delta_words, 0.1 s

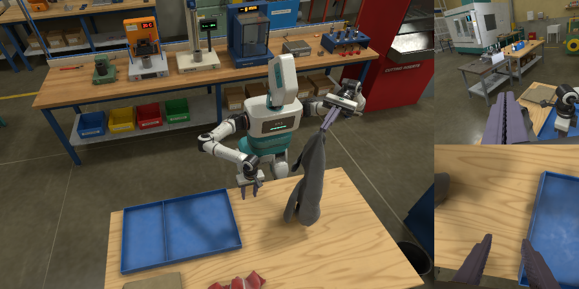R 114 1164 789, 0 100 0, -97 0 -24, 50. L 406 739 820, -61 26 -75, -77 0 63, 2. Base. Camera 1386, -3 70 71, 100 4 0

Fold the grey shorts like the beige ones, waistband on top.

R right 0 L left 5 up 31 near 2 tipnear 3 tipleft 2 open 2
